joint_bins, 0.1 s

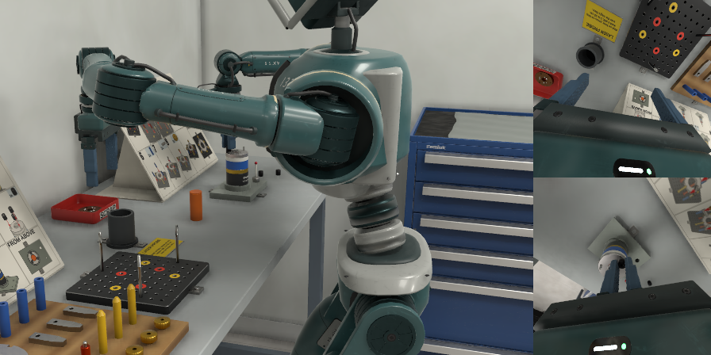R joints 76 99 -75 118 -87 91 -28, 310 -459 133, 0 0 -100, 74 -67 0, 12. L joints 102 15 -94 82 -79 91 -113, 483 21 188, 0 0 -100, 0 100 0, 110. Torso joints 402. Base. Camera 28 1324 570, 10 -95 -28, -99 -10 1

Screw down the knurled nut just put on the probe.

126 128 130 128 128 128 171 1 128 128 128 128 128 128 128 255 128 128 128 128
